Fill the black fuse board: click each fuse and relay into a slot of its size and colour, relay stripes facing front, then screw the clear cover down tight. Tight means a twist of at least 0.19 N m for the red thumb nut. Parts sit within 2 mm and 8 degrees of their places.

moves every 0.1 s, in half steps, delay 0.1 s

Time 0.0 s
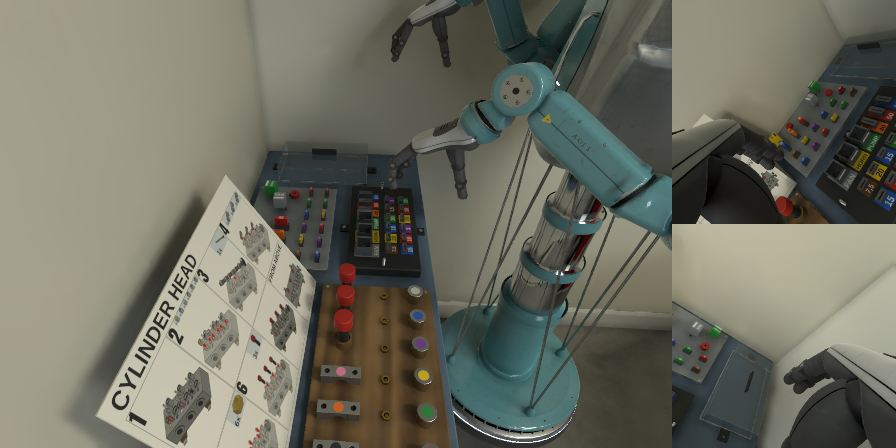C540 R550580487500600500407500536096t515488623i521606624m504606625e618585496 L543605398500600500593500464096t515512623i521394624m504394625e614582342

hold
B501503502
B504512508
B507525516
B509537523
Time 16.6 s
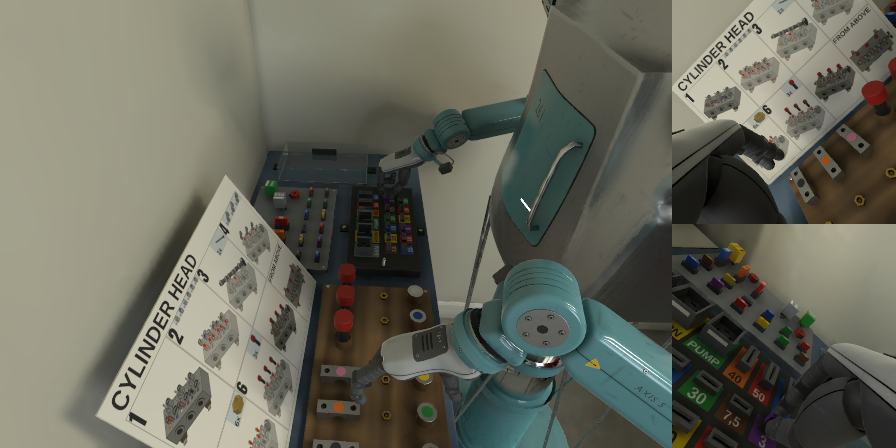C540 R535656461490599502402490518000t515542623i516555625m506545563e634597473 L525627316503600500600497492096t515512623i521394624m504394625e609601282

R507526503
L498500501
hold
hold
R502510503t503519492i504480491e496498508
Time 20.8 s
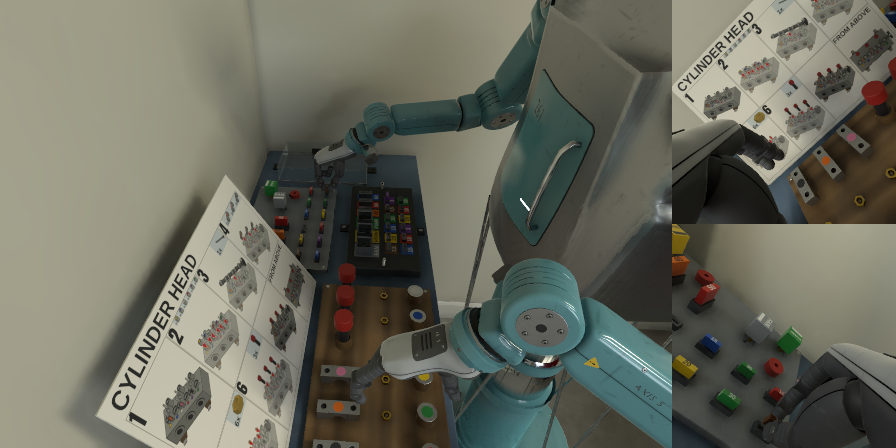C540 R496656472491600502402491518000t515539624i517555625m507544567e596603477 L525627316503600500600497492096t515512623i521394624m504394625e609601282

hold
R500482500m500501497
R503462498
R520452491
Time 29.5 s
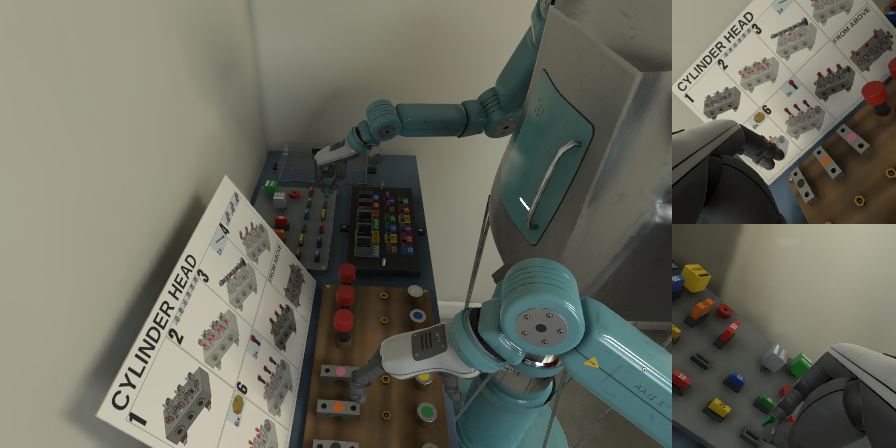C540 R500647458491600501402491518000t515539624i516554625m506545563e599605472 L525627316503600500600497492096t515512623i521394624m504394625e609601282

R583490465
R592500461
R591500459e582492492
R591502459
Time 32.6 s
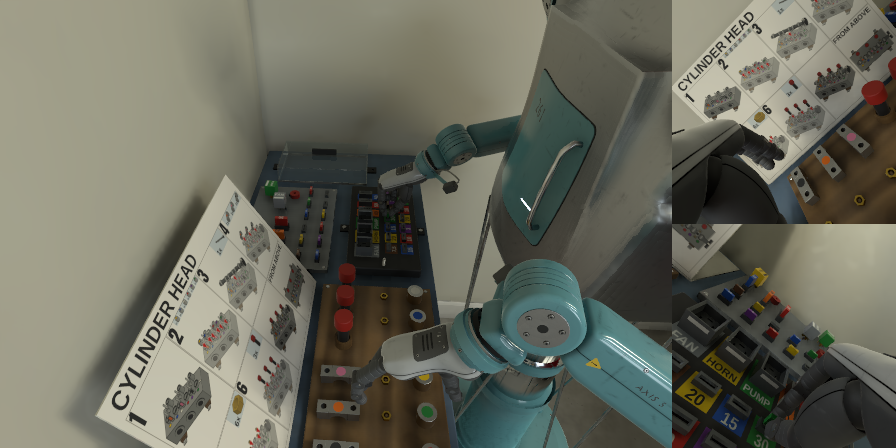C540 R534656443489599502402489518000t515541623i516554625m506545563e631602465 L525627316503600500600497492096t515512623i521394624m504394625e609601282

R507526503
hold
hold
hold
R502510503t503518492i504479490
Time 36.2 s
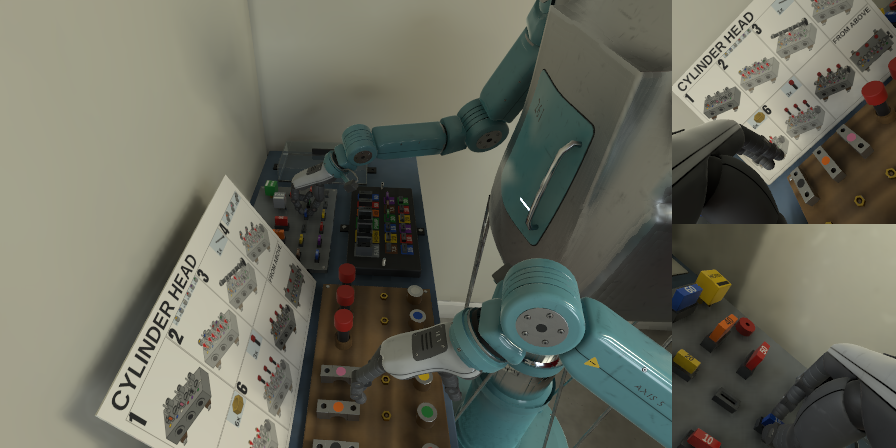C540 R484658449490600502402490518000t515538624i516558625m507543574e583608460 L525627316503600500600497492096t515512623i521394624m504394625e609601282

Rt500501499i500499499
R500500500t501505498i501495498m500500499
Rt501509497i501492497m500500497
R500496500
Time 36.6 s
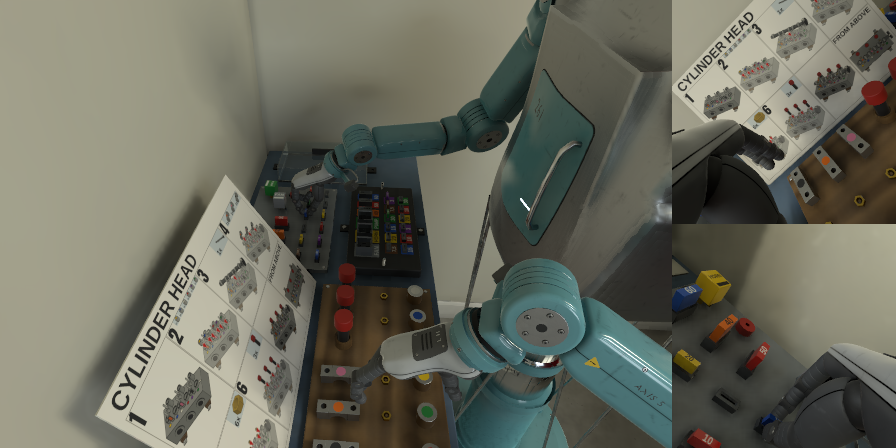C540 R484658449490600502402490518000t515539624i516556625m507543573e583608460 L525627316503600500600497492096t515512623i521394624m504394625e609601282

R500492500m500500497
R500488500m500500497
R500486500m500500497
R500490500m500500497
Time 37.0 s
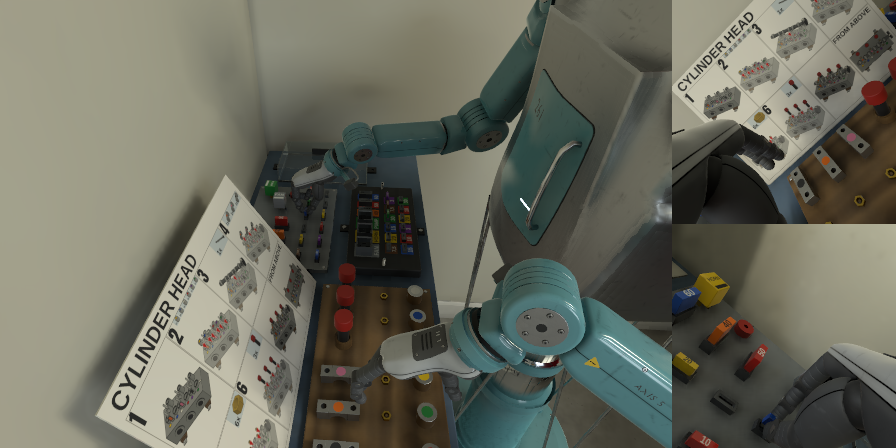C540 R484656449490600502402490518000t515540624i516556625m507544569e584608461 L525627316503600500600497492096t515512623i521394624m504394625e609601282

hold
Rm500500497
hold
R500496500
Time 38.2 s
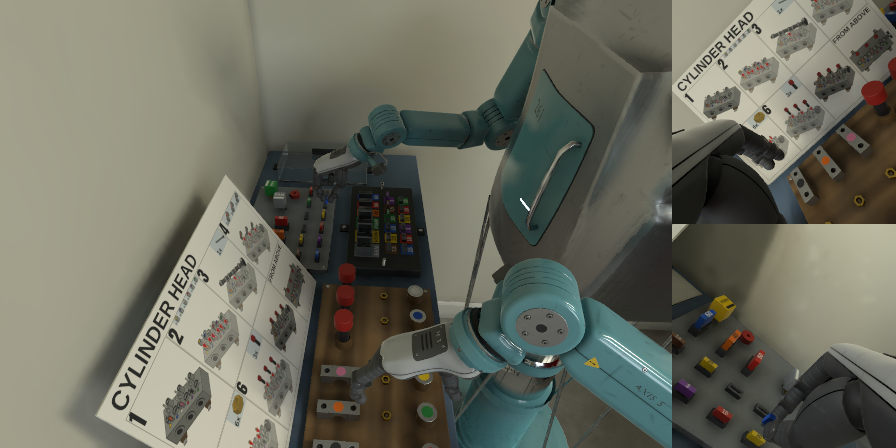C540 R502645443490599502402490518000t515540624i516556625m507545563e599609464 L525627316503600500600497492096t515512623i521394624m504394625e609601282

R594500474
R593502473
R593502473
R588506473
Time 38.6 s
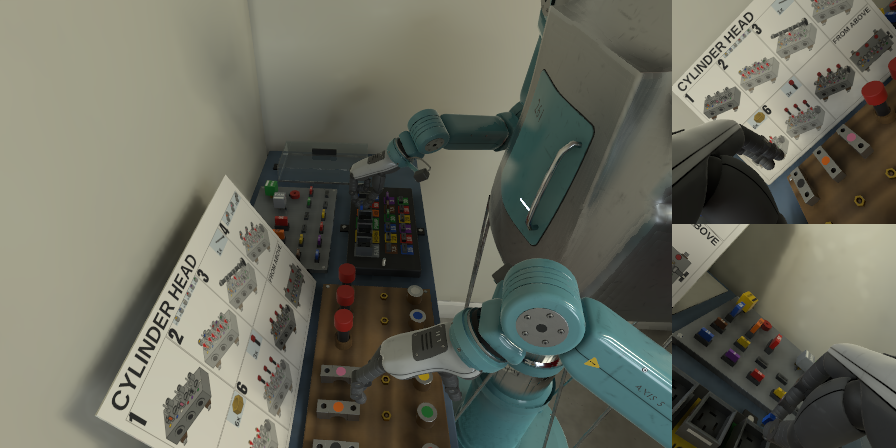C540 R522645438490599502402490518000t515540624i516556625m507545563e618608463 L525627316503600500600497492096t515512623i521394624m504394625e609601282

R569520480
R544534487
R521534495
R506526498
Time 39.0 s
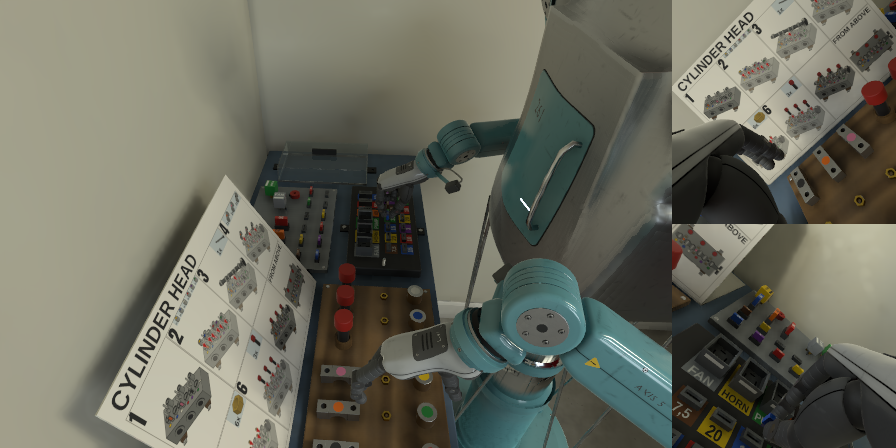C540 R533650435490600502402490518000t515540624i516556625m507545563e627605461 L525627316503600500600497492096t515512623i521394624m504394625e609601282

hold
R498504501
R498500501
hold
Rt501509497i501491497
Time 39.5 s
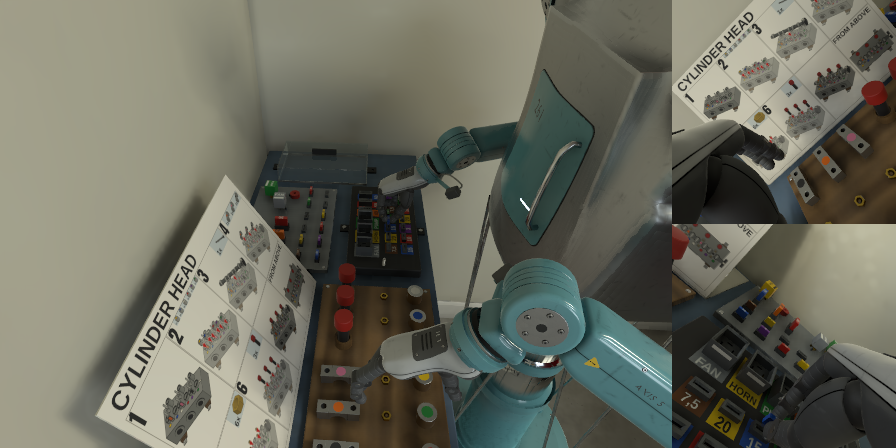C540 R533653435490600502402490518000t515540624i516556625m507545563e628605460 L525627316503600500600497492096t515512623i521394624m504394625e609601282

R500504500t501512495i502488495
R498508501
R500510500t501513495i502487495
R500510500t502514495i502488496
R501508502
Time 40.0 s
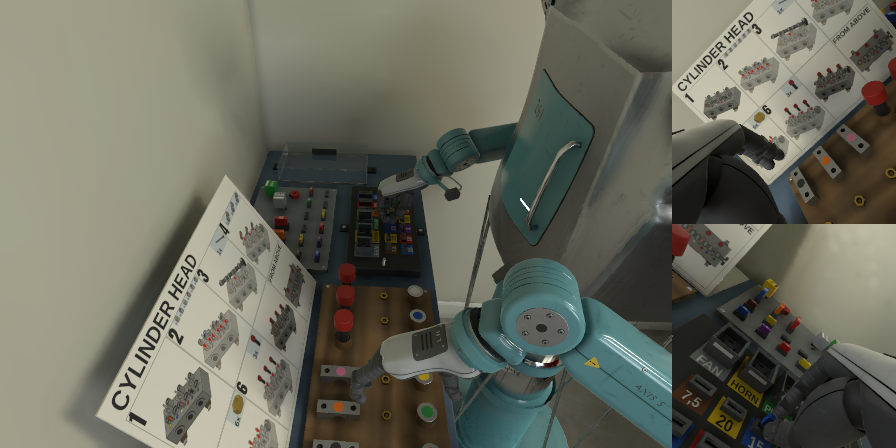C540 R533654435490600502402490518000t515540624i516555625m507545563e628605460 L525627316503600500600497492096t515512623i521394624m504394625e609601282

hold
hold
R500508500t502516494i503483493
R503510501t504528486i506472485m500500501
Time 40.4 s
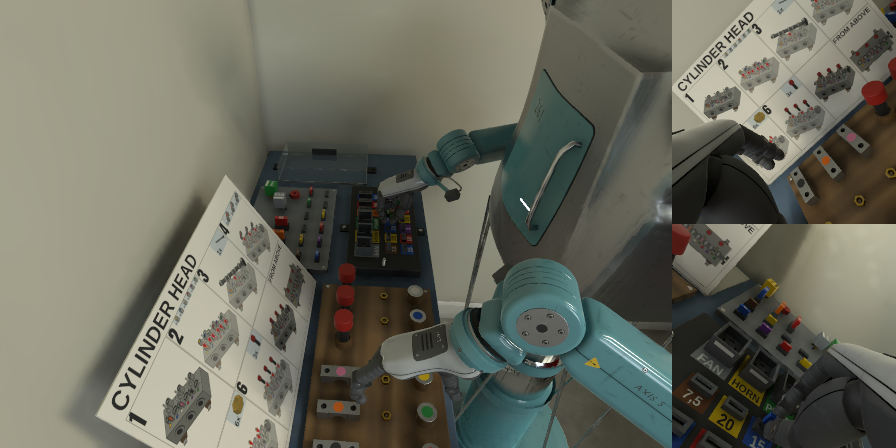C540 R533654435490599502402490518000t515541624i516556625m507545563e628605460 L525627316503600500600497492096t515512623i521394624m504394625e609601282

R503512501t506535480i508465478
R504516502t506536480i508465478
R504520502t506535480
R504522502i508465478m500500499
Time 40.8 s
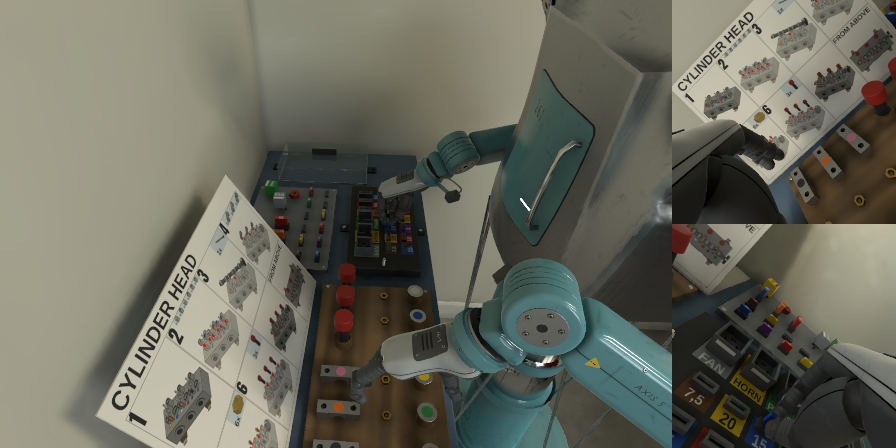C540 R533655435490599502402490518000t515542623i516555625m507545564e629605460 L525627316503600500600497492096t515512623i521394624m504394625e609601282

R504522502
R507526503e501498504
hold
R505526504499500496500
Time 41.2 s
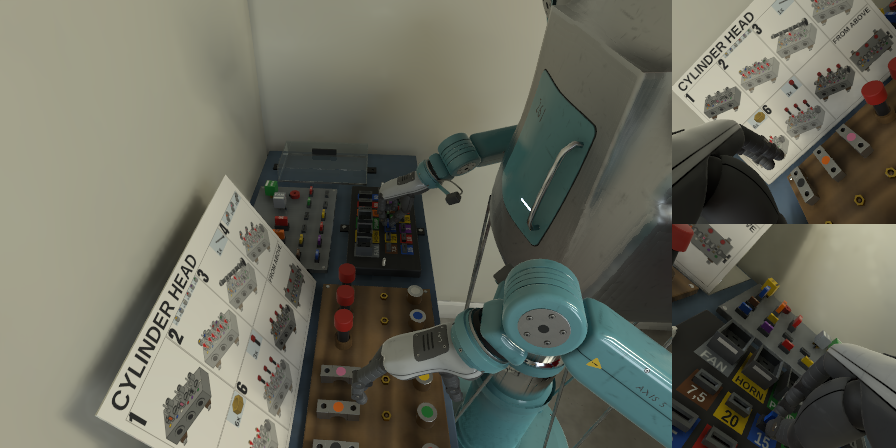C540 R533656435489599502402489518000t515543623i516556625m507545563e629605460 L525627316503600500600497492096t515512623i521394624m504394625e609601282

hold
hold
R501512502t504526486i506471485
R500500500t501509496i502490496
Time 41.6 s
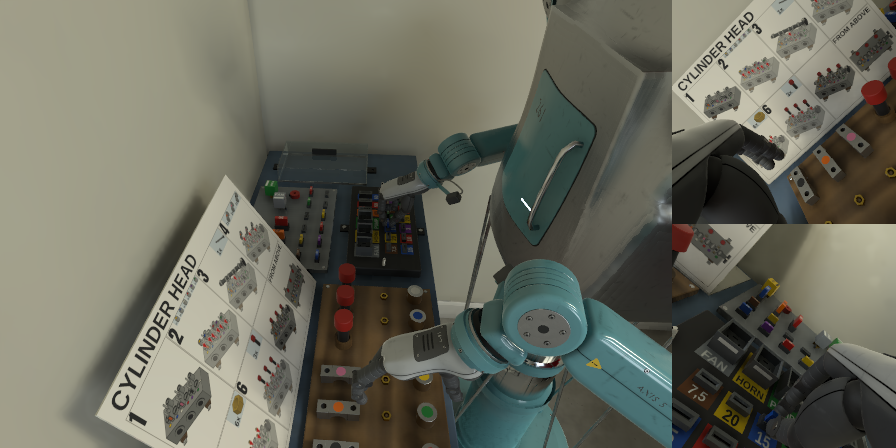C540 R534656435489599501402489518000t515543623i516556625m507545563e629605461 L525627316503600500600497492096t515512623i521394624m504394625e609601282

R500496500t500499500i500501500
R500494500
R500484500t500499500i500502500
R494472499t500499500i499502500
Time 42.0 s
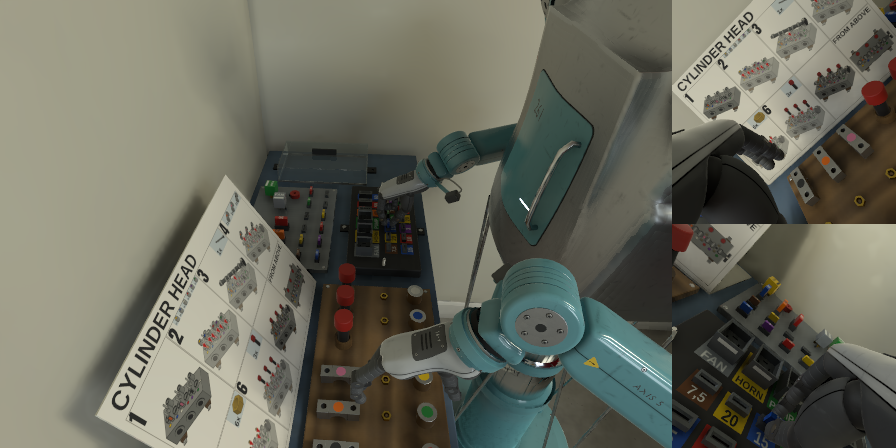C540 R534655435491600501402491518000t514540623i516558625m507545563e628605461 L525627316503600500600497492096t515512623i521394624m504394625e609601282

R476464497t500498499i499502499
R453464491t500496500m500500502
R427478485t501495501i500501500
R407492481t501495501m500499507
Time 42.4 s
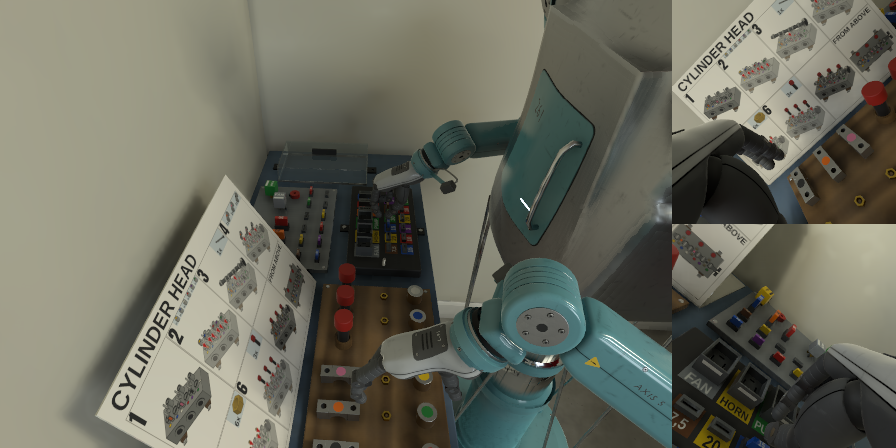C540 R528648434490600501402490518000t514539623i516560625m507545563e623607460 L525627316503600500600497492096t515512623i521394624m504394625e609601282

R397498481m500499504
R396500479m499499507
R396500479m499500505e398504478
R398500478m499500505e393492496
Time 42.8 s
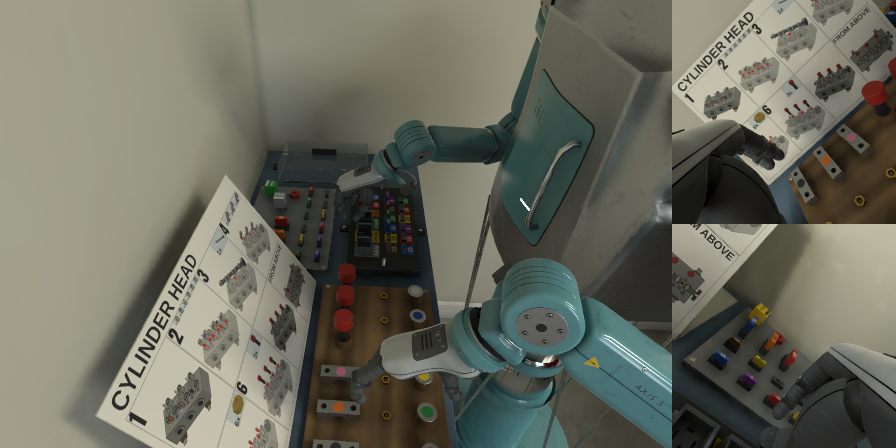C540 R505647429491600501402491518003t515534624i516560625m506543570e597612453 L525627316503600500600497492096t515512623i521394624m504394625e609601282

R399506480t500499501e392482506
R407516484e405478502
R437534490m500500501e438482499
R471550493e470488506
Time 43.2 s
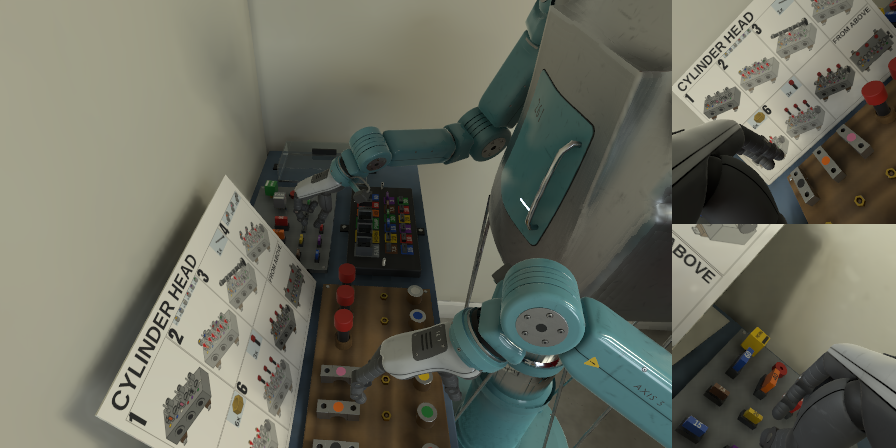C540 R484650425491600502402491518004t515533624i516560625m506543574e577608453 L525627316503600500600497492096t515512623i521394624m504394625e609601282

R493546497e488496508
R501530502e498500504
R503514501
hold
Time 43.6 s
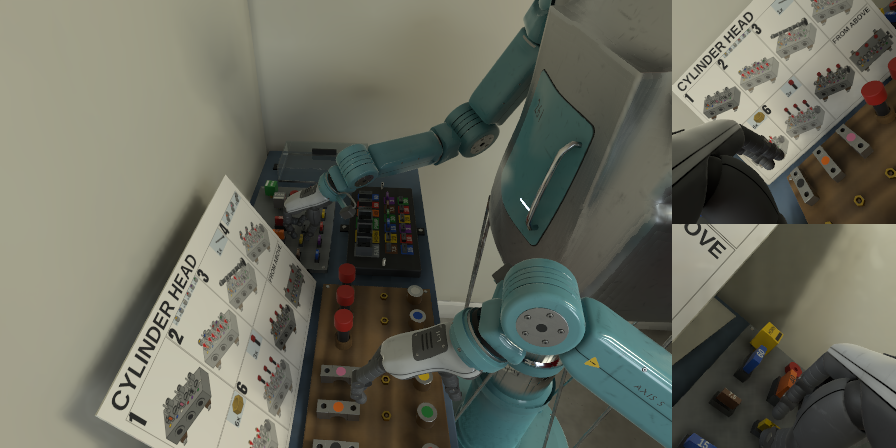C540 R482658425491600502402491518004t515533625i516560625m506543574e576607454 L525627316503600500600497492096t515512623i521394624m504394625e609601282

R500502500
hold
hold
Rt500504500i500498500
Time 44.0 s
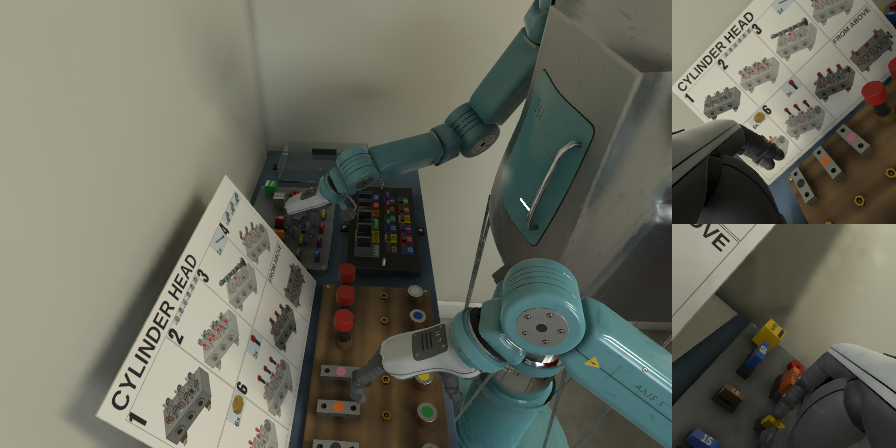C540 R482658425491600501402491518004t515533625i516560625m506543574e576607454 L525627316503600500600497492096t515512623i521394624m504394625e609601282

Rt500506500i500496500
Rt500506500
Rt500506499i500496500
Rt500506499i500496500
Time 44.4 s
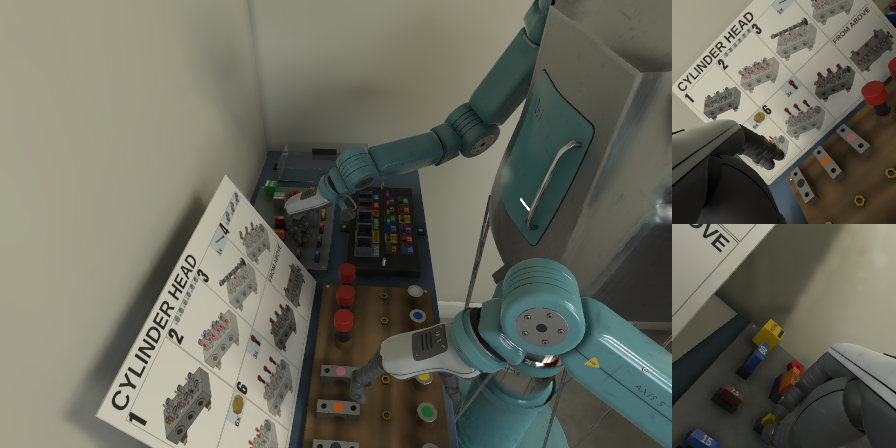C540 R482658425491600501402491518000t515538625i516557625m506543574e576607454 L525627316503600500600497492096t515512623i521394624m504394625e609601282

Rt500502499i500499499
Rt501505498i501495498m500500499
R500500500t501509497i501491497m500500497
hold
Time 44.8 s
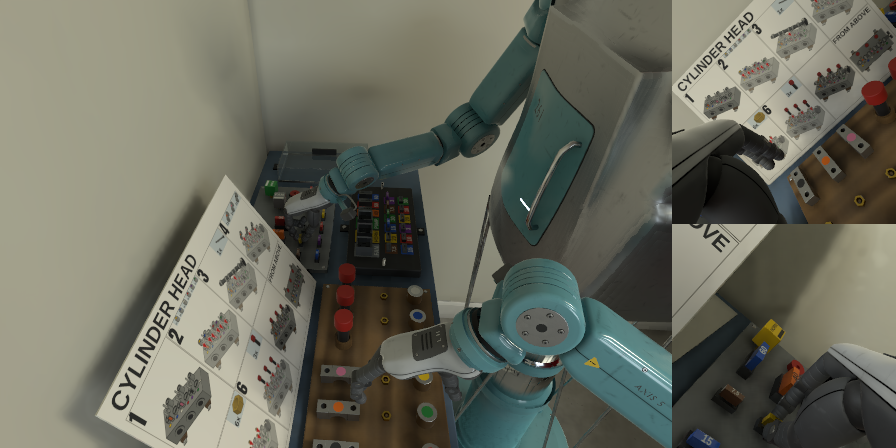C540 R482658425491600501402491518000t515539624i516556625m506543573e576607454 L525627316503600500600497492096t515512623i521394624m504394625e609601282

Ri501492497m500500497
Rt501509497m500500497
Rm500500497
R500498500m500500497
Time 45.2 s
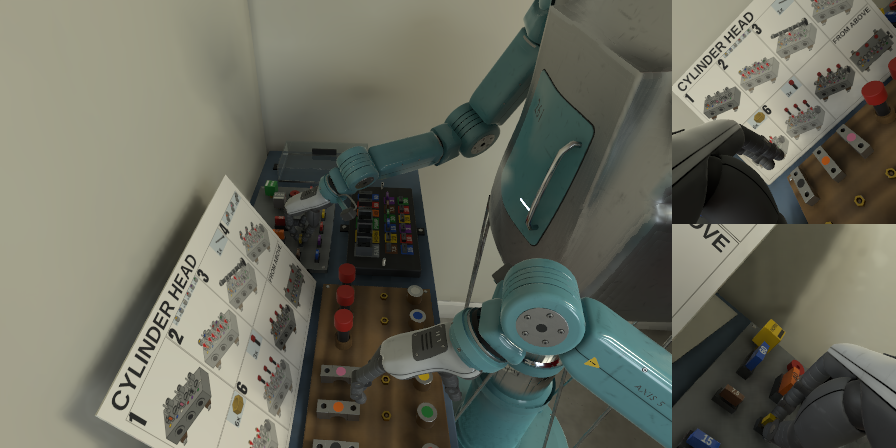C540 R482658425491600501402491518000t515540624i516555625m506544570e576607454 L525627316503600500600497492096t515512623i521394624m504394625e609601282

R500496500
R500492500m500500497
R500488500
R498486501
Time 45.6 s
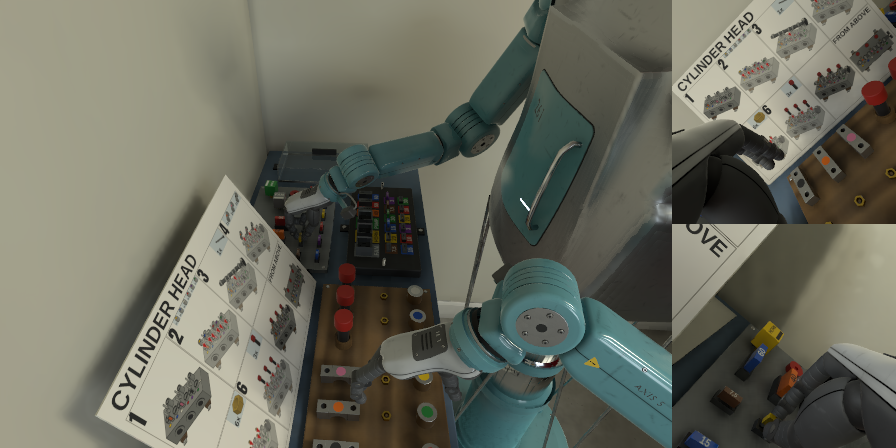C540 R482657425491600501402491518000t515540624i516555625m506544567e576607454 L525627316503600500600497492096t515512623i521394624m504394625e609601282

Rm500500497
R500496500
hold
Rm500501498
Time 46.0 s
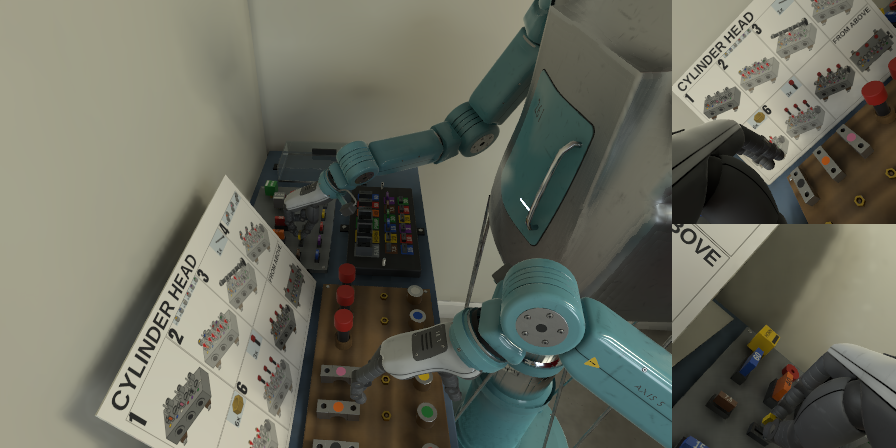C540 R482655425491600501402491518000t515540624i516555625m506544564e576607454 L525627316503600500600497492096t515512623i521394624m504394625e609601282

R500498500
R500484500
R503468501
R522458500
R544456501
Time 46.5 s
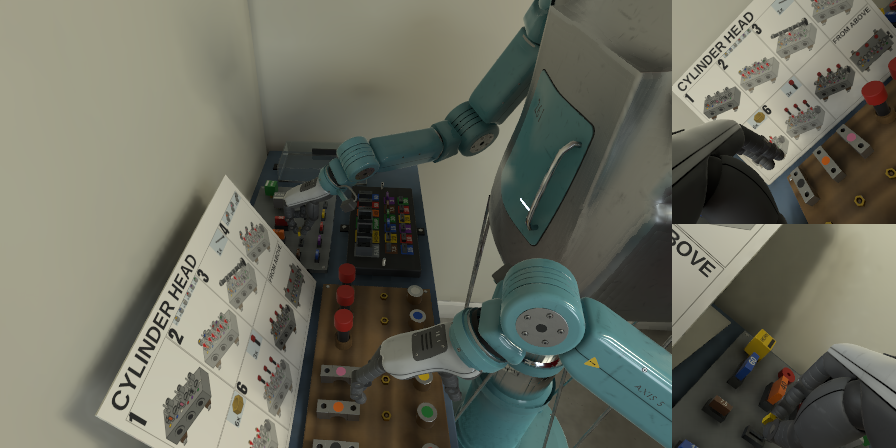C540 R483651425491600501402490518000t515540624i516555625m506545563e577607456 L525627316503600500600497492096t515512623i521394624m504394625e609601282

R569470501
R587490503
R595500500e577508527
R596502502e577502527
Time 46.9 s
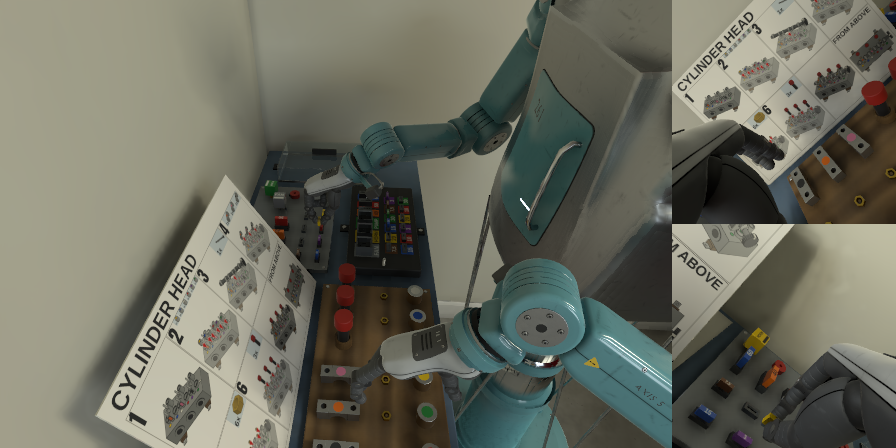C540 R499646425490600501402490518000t515540624i516555625m506545562e591609461 L525627316503600500600497492096t515512623i521394624m504394625e609601282

R596500502e577498524
R596502502e579494523
R595502500e578490522
R590506501e577484520
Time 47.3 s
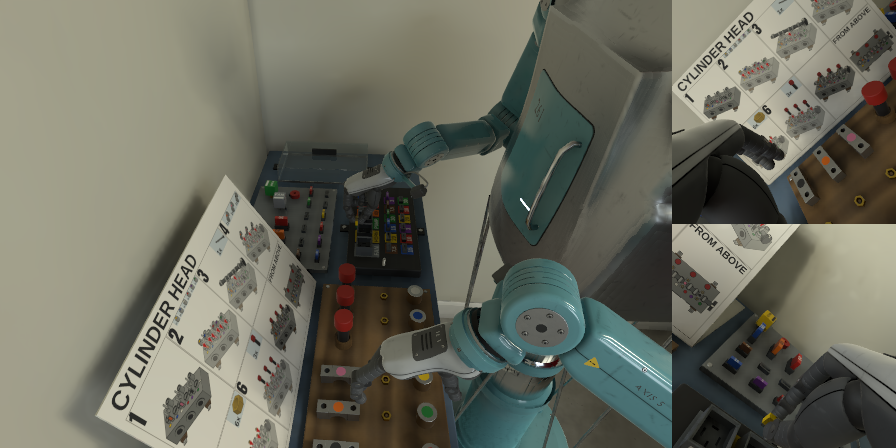C540 R517646425490600501402490518000t515540624i516555625m506545562e604609465 L525627316503600500600497492096t515512623i521394624m504394625e609601282

R569520501e561484514
R544534501e541490506
R520536501e520496501
R504526499e506500498
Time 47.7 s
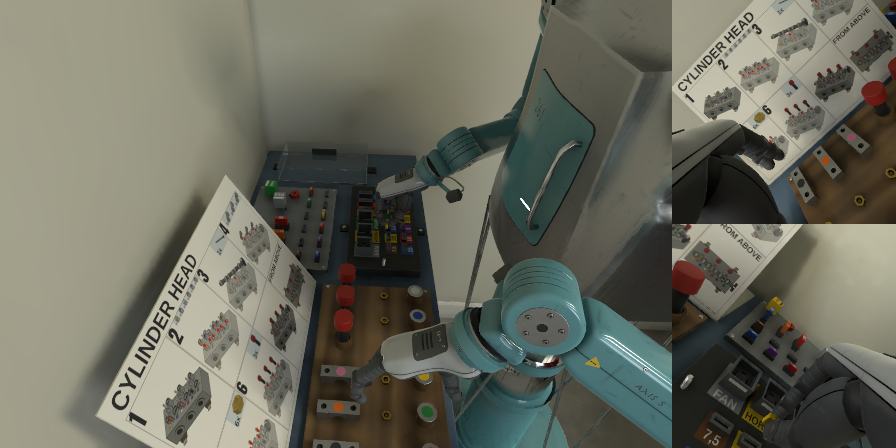C540 R532650426491600501402491518000t515540624i516555625m506545562e618605468 L525627316503600500600497492096t515512623i521394624m504394625e609601282

R500512500e499500498
Re499500498
hold
hold
R500502500500502500500t502513496i502488496
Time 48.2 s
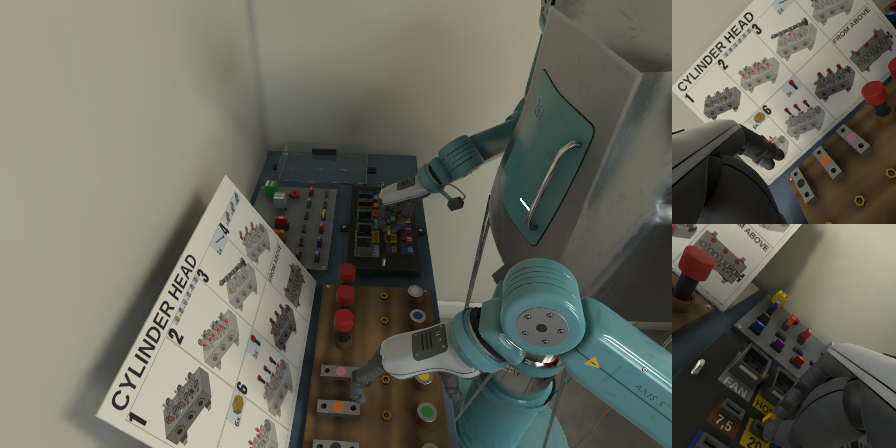C540 R532653426491600501402491518000t515540624i516555625m506545562e618605468 L525627316503600500600497492096t515512623i521394624m504394625e609601282

R500506500t502514495i502488495
R500508500i502487495
R500510500
hold
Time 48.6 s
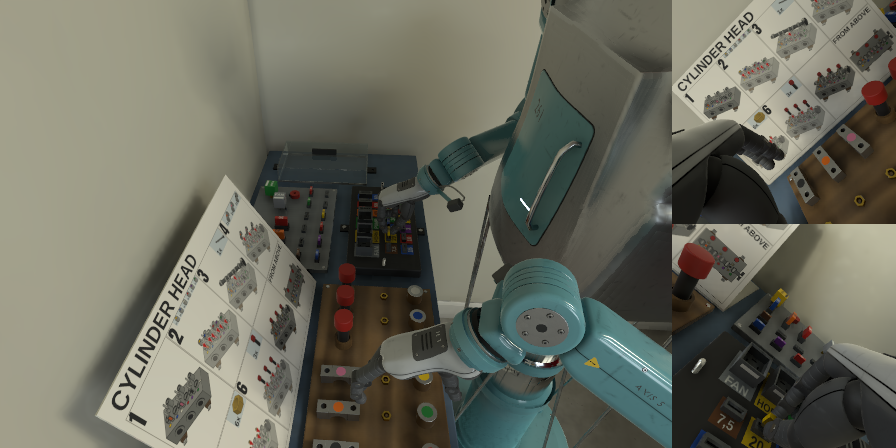C540 R532654426491600501402490519000t515540624i516555625m506545562e618606467 L525627316503600500600497492096t515512623i521394624m504394625e609601282

hold
hold
R501508502t503523490i504478490m500500501
R503510501t505535481i507467481
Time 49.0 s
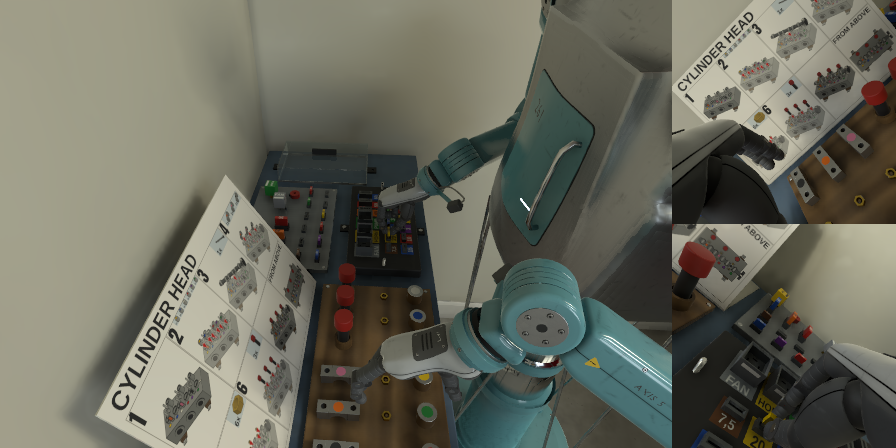C540 R532654426490600501402490519000t515541624i516555625m506545563e618606467 L525627316503600500600497492096t515512623i521394624m504394625e609601282

R503514501502500499500t506537479i508465478
R503516501
R504520502
R504524502m500500499
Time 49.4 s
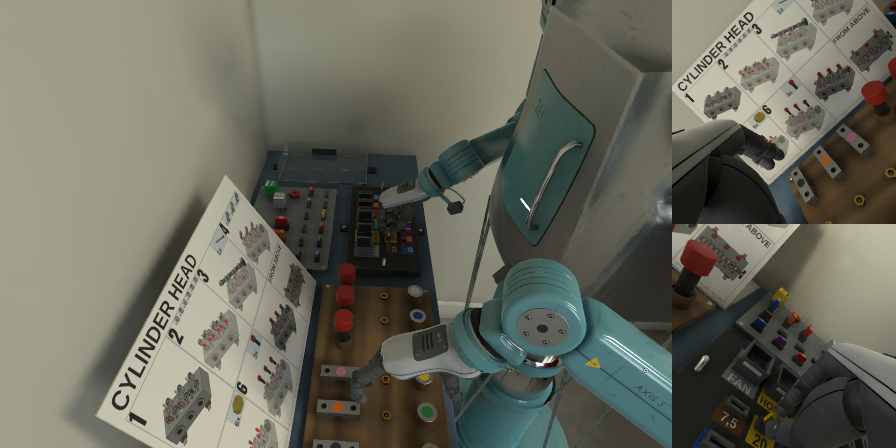C540 R533655425490599502402490519000t515542624i516555625m506545563e618606467 L525627316503600500600497492096t515512623i521394624m504394625e609601282

R507526503
R507528503
R505524504
R505524504
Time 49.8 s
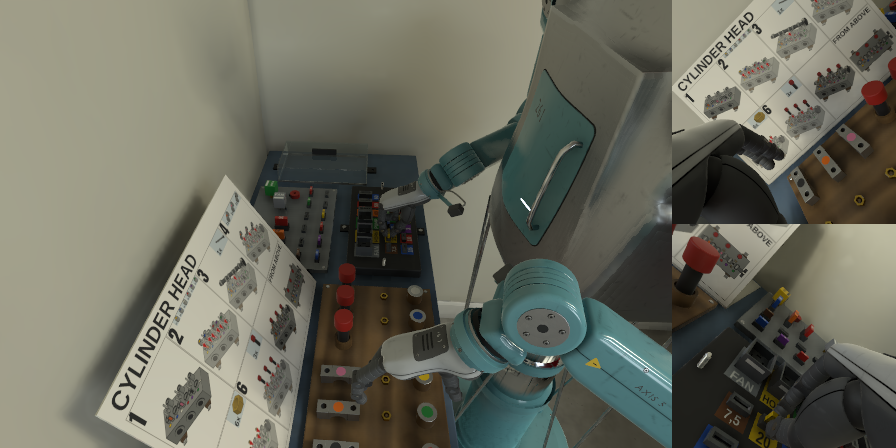C540 R533656425489599501402489519000t514543623i516555625m506545562e619606467 L525627316503600500600497492096t515512623i521394624m504394625e609601282

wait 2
R503510501t503519491i504480491
R500500500t499500500i500499500
R500496500t500499500i500501500
R500494500t500499500i500501500
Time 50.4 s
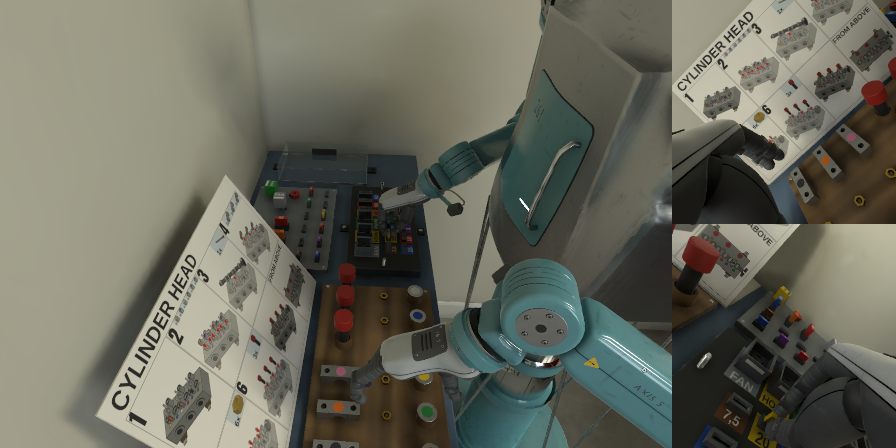C540 R533655425491600502402491519000t514540624i516557626m506545562e619606466 L525627316503600500600497492096t515512623i521394624m504394625e609601282

R500484500t500499499i500501499
R494472499t500498499i500502499
R477466494t500498500e474506501
R453464488t501496500m500500502
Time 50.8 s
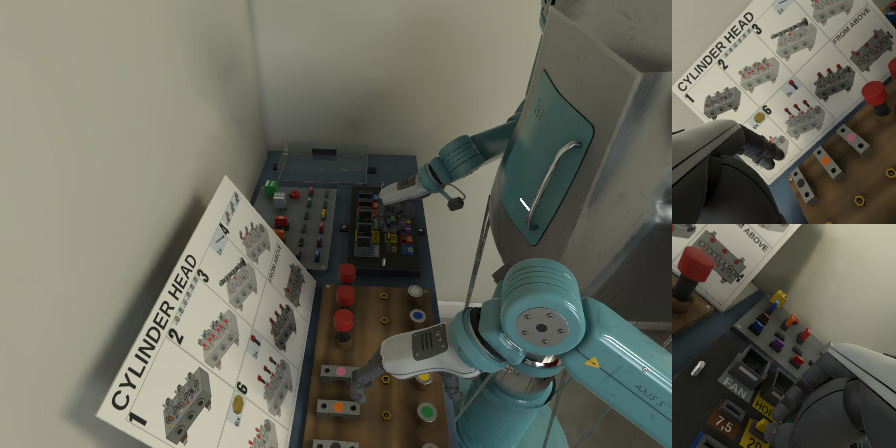C540 R532651425491600502402491519000t514539623i516558625m506545562e618606467 L525627316503600500600497492096t515512623i521394624m504394625e609601282

R427476482t501496501i500501501m500497504
R406492477t501496501m500499507
R395500475m500500504
R395500475m500500503
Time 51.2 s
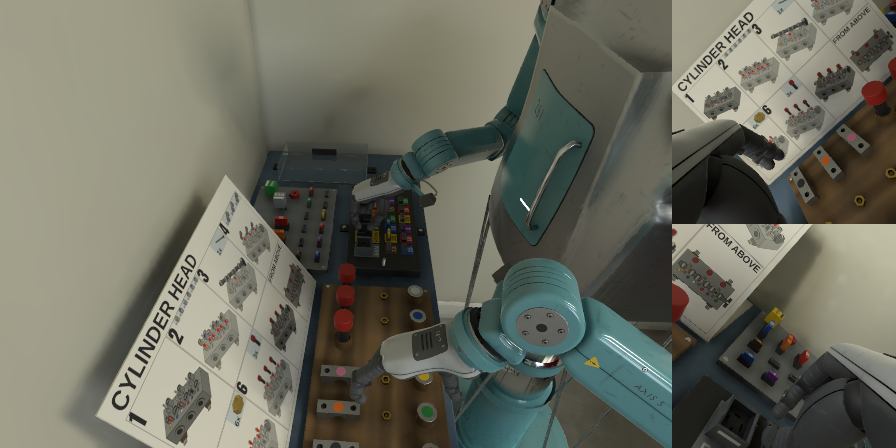C540 R512648421491600502402491519002t515534624i516560626m506543568e599611459 L525627316503600500600497492096t515512623i521394624m504394625e609601282

R397498474t500499500m500501504e409498463
R397500474t500499500i499500500e407490467
R397506474m500501504e400478481
R406514477e402468495
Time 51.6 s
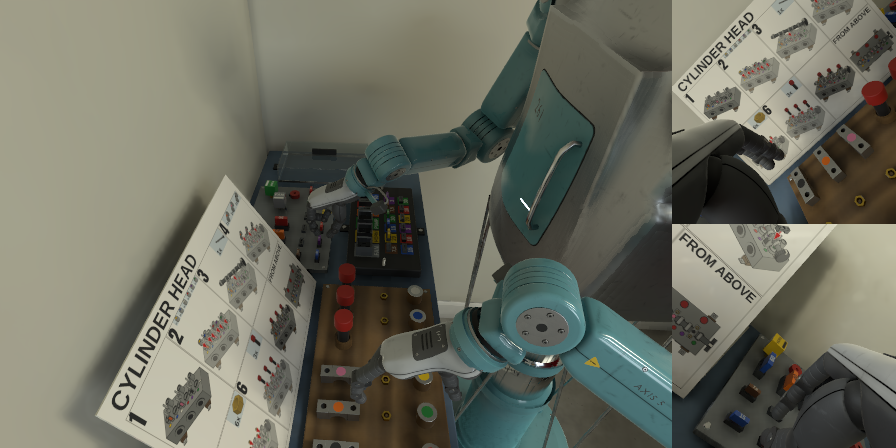C540 R490648415491600502402491519004t515533624i515560626m506544572e578608452 L525627316503600500600497492096t515512623i521394624m504394625e609601282

R435534486e437476497
R469550494m500499501e477492491
R493546497
R500530500
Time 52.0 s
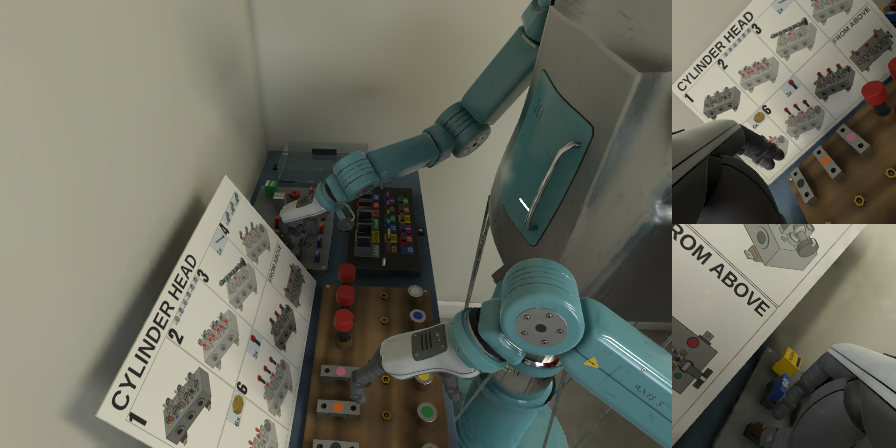C540 R481655413491600502402491519003t515533624i515560626m506544574e569605450 L525627316503600500600497492096t515512623i521394624m504394625e609601282

R501516502
hold
hold
hold
R500490500
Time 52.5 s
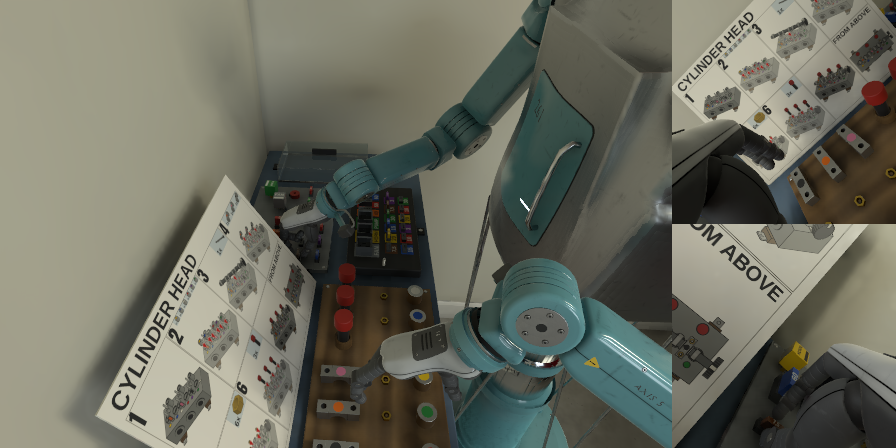C540 R481658413491600502402491519003t515533624i515560626m506543574e570606449 L525627316503600500600497492096t515512623i521394624m504394625e609601282

R500476500
R500460500
R501452502
R500458500498498501500
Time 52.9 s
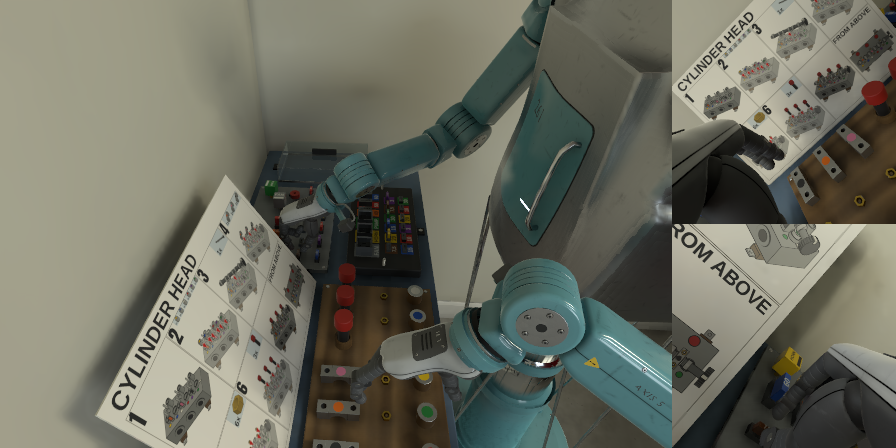C540 R481653413491600502402491519003t515533624i515560626m506543574e570605450 L525627316503600500600497492096t515512623i521394624m504394625e609601282

R500474500
R500488500500500500500
hold
hold
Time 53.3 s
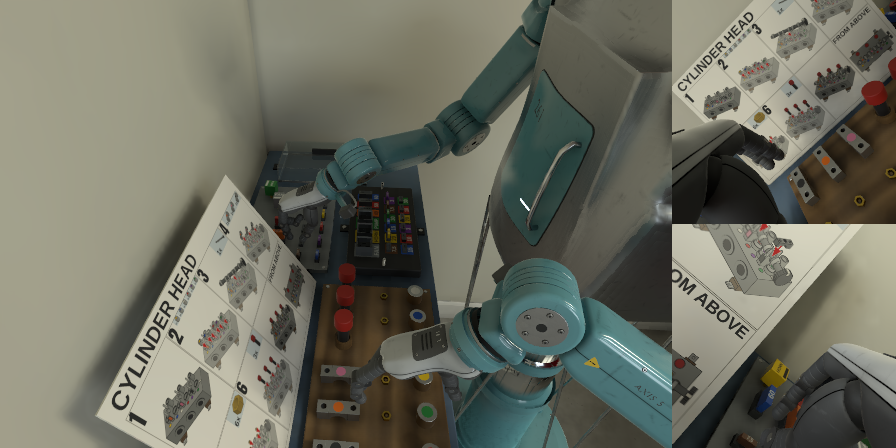C540 R481647413490600501402490518003t515533624i515560626m506543574e569605452 L525627316503600500600497492096t515512623i521394624m504394625e609601282

hold
R500512500
R502526499
R502542499
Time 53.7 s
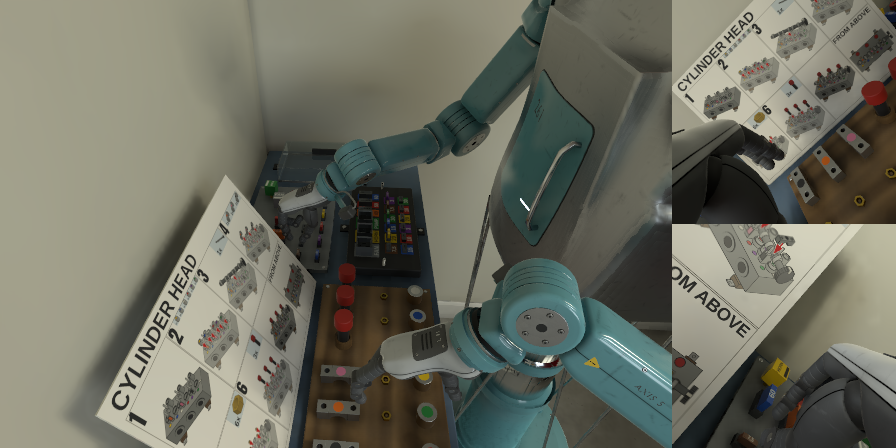C540 R481650413491600502402490518003t515533624i515560626m506543574e570605451 L525627316503600500600497492096t515512623i521394624m504394625e609601282

R499548498
R499540498
R502526499
R502512499
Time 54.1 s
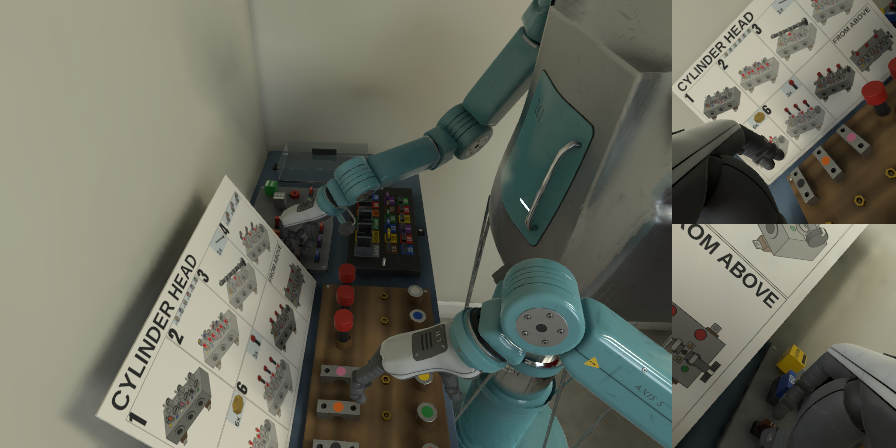C540 R481658413490600501402490518003t515533624i515560626m506543574e571606449 L525627316503600500600497492096t515512623i521394624m504394625e609601282

R500504500
hold
hold
Rt500502500i500497500
Rt500504500i500495500
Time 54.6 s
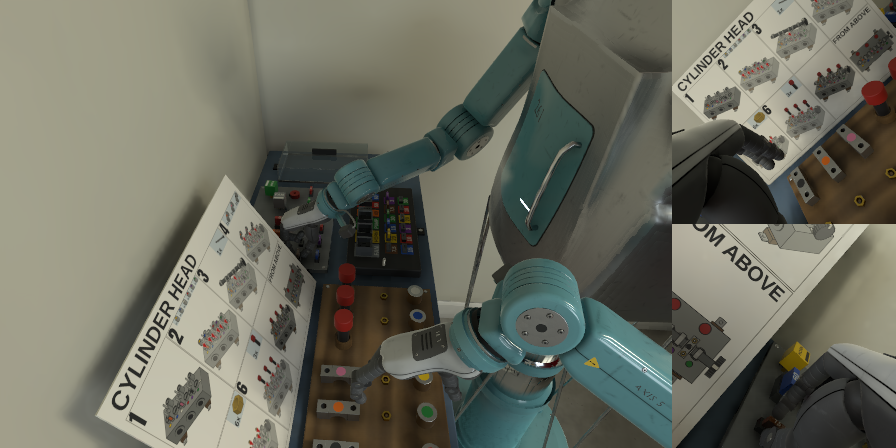C540 R481658413490600501402490518003t515534624i516560626m506543574e571606449 L525627316503600500600497492096t515512623i521394624m504394625e609601282

Rt500504500i501494500
Rt500504500i501494500
Rt500504500i501494499
Rt500501500i500497499
